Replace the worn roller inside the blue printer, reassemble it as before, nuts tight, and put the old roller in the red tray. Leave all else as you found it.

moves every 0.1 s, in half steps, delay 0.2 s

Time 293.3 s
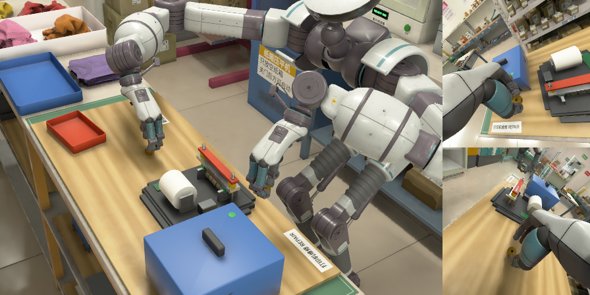C535 R456722580500600500544500410044t522526653i530590654m506590654e461676710 L536705504500600500565500576019t522462653i530420654m506424654e656677480

R505490504499536502500 L512594489500506500500
R505492504499536502500 L508582493500504500500
R506492505500538500500 L504560495
R505488504500538500500 L501536498
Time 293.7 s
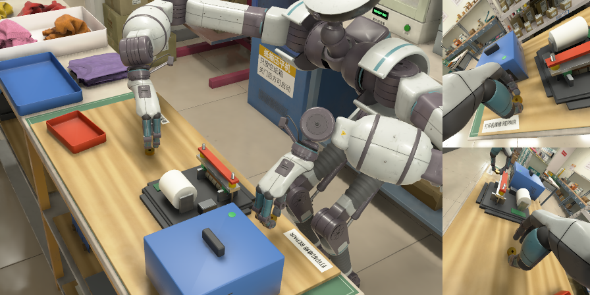C535 R457720581500600500517500401044t522526653i530590654m506590654e463672717 L541725500500600500570500572019t522462653i530420654m506424654e669681483

R506490502500536500500 L500516500t501486496
R508490503500536500500 Lt501490498i499508498m500503499
R506490505500538500500e505476509 Lt501488497i499510498
R505490504499538502500e503474505 Lt501486496i500511497
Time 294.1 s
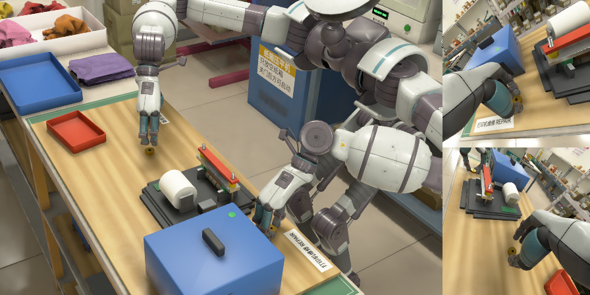C535 R458718581500600500489500401044t522526653i530590654m506590654e464668720 L541731500500600500570500572019t522462653i530420654m506424654e671683484

R506490502499538502500 Lt501485495m501504498
R506490502500538500500
R506492502500536500500 Lt501485496
R506490502502536501500
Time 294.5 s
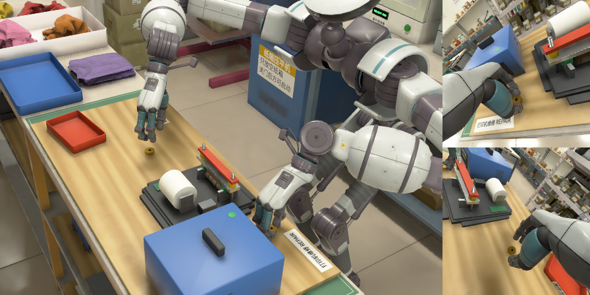C535 R460716582500600499462500408044t522526653i530590654m506590654e465664722 L541731500500600500570500572019t522462653i530420655m506424654e671684484

R505490504502536501500e500478484
R506492502502534501500
R504494501500526500500
R502496501500518500500
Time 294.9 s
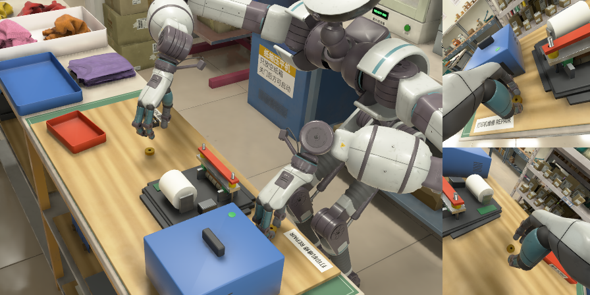C535 R461714583500600500438500421044t522526653i530590654m506590654e465661720 L541731500500600500570500572019t521462653i531421654m506424654e671684484

hold
hold
L500500500
hold
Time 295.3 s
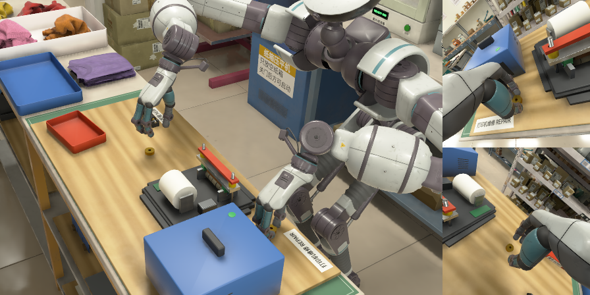C535 R461713583500600499430500429044t522526653i530590654m506590654e465659718 L541731500500600500570500572019t521462653i531421654m506424654e671684484

hold
hold
Lt503485496
L500500500
hold
